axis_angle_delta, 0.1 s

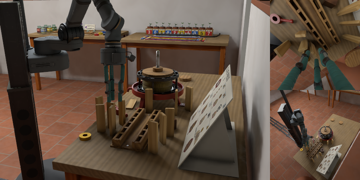R 276 -509 158, -7 -17 -98, 85 -53 3, 35. Base. Camera 12 -1556 556, 30 90 -32, 95 -33 -2

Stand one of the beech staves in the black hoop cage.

position: -1.4 -0.2 -0.5; rotation: 0.36 0.92 -0.18 1.9
base: 0.0 0.0 0.0
